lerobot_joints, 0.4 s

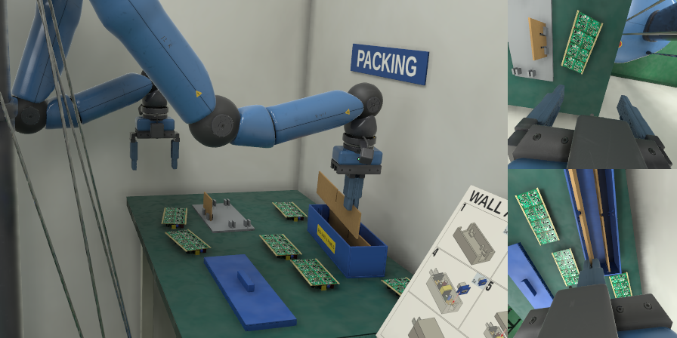R joints -3 31 73 4 -103 -80, 615 -174 143, 0 6 -100, 99 -11 -1, 2. L joints 11 -27 138 0 -111 -101, 258 248 136, 0 0 -100, -100 0 0, 94. Torso joints 706. Base. Camera 16 -1283 511, 31 92 -24, 95 -31 5
{"right_j1.pos": -2.9, "right_j2.pos": 30.8, "right_j3.pos": 72.8, "right_j4.pos": 3.8, "right_j5.pos": -103.3, "right_j6.pos": -79.8, "right_grip.pos": 2, "left_j1.pos": 10.5, "left_j2.pos": -26.6, "left_j3.pos": 137.8, "left_j4.pos": 0.1, "left_j5.pos": -111.1, "left_j6.pos": -100.5, "left_grip.pos": 100, "t1.pos": 706.2, "forward.pos": 0.0, "left.pos": 0.0, "turn_left.pos": 0.0}

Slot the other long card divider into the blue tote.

{"right_j1.pos": -2.0, "right_j2.pos": 31.7, "right_j3.pos": 71.3, "right_j4.pos": 3.6, "right_j5.pos": -102.5, "right_j6.pos": -80.9, "right_grip.pos": 0, "left_j1.pos": 10.4, "left_j2.pos": -26.6, "left_j3.pos": 137.7, "left_j4.pos": 0.0, "left_j5.pos": -111.2, "left_j6.pos": -100.4, "left_grip.pos": 100, "t1.pos": 706.2, "forward.pos": -0.2, "left.pos": -0.1, "turn_left.pos": 0.0}
